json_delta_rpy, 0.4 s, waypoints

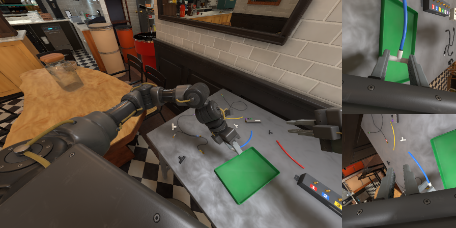R 522 -220 245, 54 40 -74, -57 -48 -67, 18. L 448 -96 103, -3 -72 -69, -57 -56 60, 35. Base. Camera 121 38 555, 61 32 -72, 47 -89 0

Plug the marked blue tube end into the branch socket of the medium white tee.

{"right": {"position": {"x": 0.1, "y": -0.6, "z": -0.1}}, "left": {"position": {"x": -40.8, "y": -22.3, "z": -22.5}, "rotation": {"roll": 20.6, "pitch": -15.3, "yaw": -9.8}, "grip": 0.22}, "base": {"forward": 0.1, "left": 0.0, "turn_left": 0.0}}
